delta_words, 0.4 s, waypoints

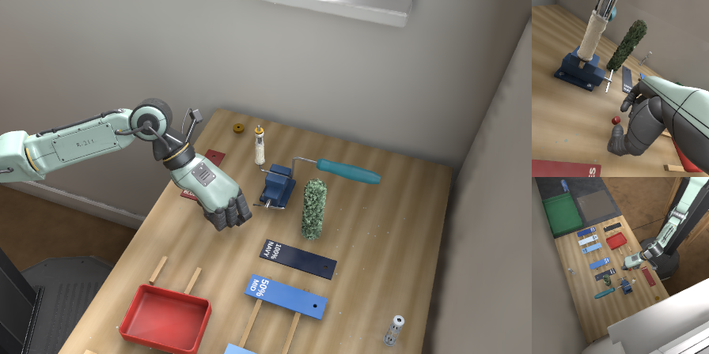R -92 847 602, 6 100 -4, 80 -7 -60, 20, tips 22 27 129, 23 80 130, 8 53 88, -13 48 79. Base. Camera 859, 0 76 64, 100 1 0

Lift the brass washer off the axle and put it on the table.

R right 34 up 137 away 35 tipaway 1 ccw 6 tipleft 2 close 6t500506500i500501499m500500500r500500501 B500500500
